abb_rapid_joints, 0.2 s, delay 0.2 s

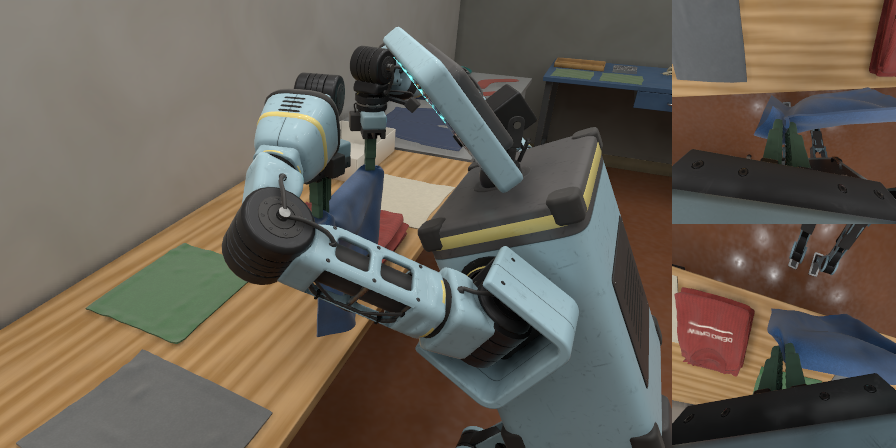R joints 148 29 -82 101 -58 106 46, 410 -108 383, -1 1 -100, -52 85 1, 6. L joints 147 33 -81 105 122 -106 64, 400 129 379, 0 0 -100, -25 -97 0, 6. Torso joints 401. Base. Camera -25 881 813, 41 -78 -47, -89 -47 0
T_ROB_R: MoveAbsJ [148.1,29.2,-82.4,100.6,-57.9,105.6,46.5], vmax, fine, tool0;
T_ROB_R: g_MoveTo 6.3;
T_ROB_L: MoveAbsJ [147.3,33.0,-80.9,104.9,121.9,-106.5,64.2], vmax, fine, tool0;
T_ROB_L: g_MoveTo 6.4;
Set_torso [400.5];
Set_base [0.0,0.0,0.0];

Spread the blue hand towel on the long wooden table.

T_ROB_R: MoveAbsJ [147.4,29.2,-82.7,101.3,-58.4,104.9,46.9], vmax, fine, tool0;
T_ROB_R: g_MoveTo 5.3;
T_ROB_L: MoveAbsJ [146.6,33.4,-81.2,105.8,121.3,-106.0,64.4], vmax, fine, tool0;
T_ROB_L: g_MoveTo 5.4;
Set_base [0.0,-0.2,0.0];
